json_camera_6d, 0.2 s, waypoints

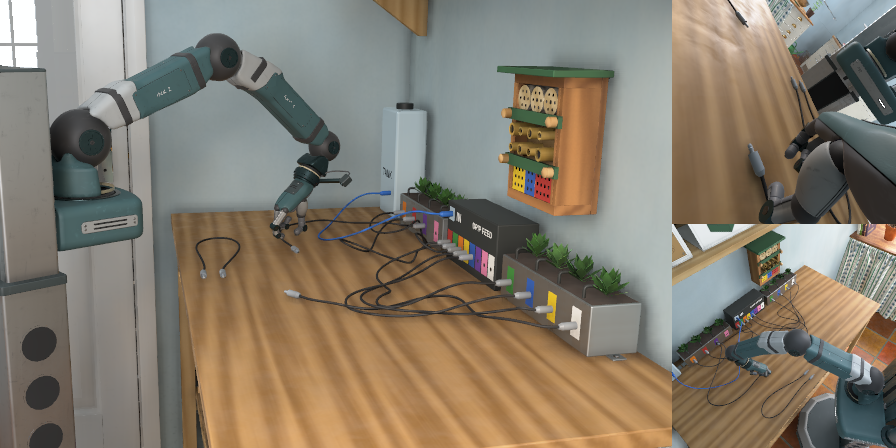R -112 34 1869, -10 95 30, -66 17 -73, 22, tips 16 20 107, 17 71 108, 6 43 74. Base. Camera 479, 2 -97 -22
{"arm": {"position": [-0.112, 0.034, 1.869], "rotation": [0.745, 0.273, -0.609, -0.660, 0.165, -0.733], "gripper": 0.022, "thumb": [0.016, 0.020, 0.107], "index": [0.017, 0.071, 0.108], "middle": [0.006, 0.043, 0.074]}, "base": [0.000, 0.000, 0.000]}

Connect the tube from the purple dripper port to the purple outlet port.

{"arm": {"position": [-0.112, 0.035, 1.868], "rotation": [0.745, 0.272, -0.609, -0.660, 0.166, -0.733], "gripper": 0.013, "thumb": [0.017, 0.027, 0.107], "index": [0.017, 0.068, 0.107], "middle": [0.006, 0.043, 0.074]}, "base": [0.000, 0.000, 0.000]}
